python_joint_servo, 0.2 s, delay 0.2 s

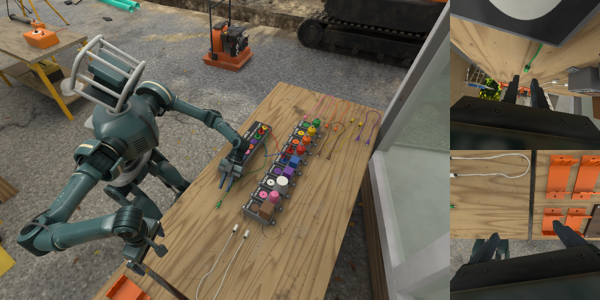R joints 132 75 -111 96 -78 108 -159, 399 -442 235, 0 0 -100, 0 -100 0, 110. L joints 58 17 -54 78 94 -76 125, 493 -48 63, -16 -74 -65, 98 -21 -1, 25. Torso joints 370. Base. Camera 732 -613 988, -25 63 -74, 95 32 -4
right.servo_j([2.305, 1.313, -1.941, 1.673, -1.354, 1.891, -2.780])
right.gripper.move(0.110)
left.servo_j([1.004, 0.297, -0.937, 1.360, 1.636, -1.333, 2.175])
left.gripper.move(0.025)
torso.move(0.370)
base.move(0.000, 0.000, 0.000)

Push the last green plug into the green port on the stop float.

left.servo_j([0.986, 0.233, -0.962, 1.305, 1.604, -1.293, 2.163])
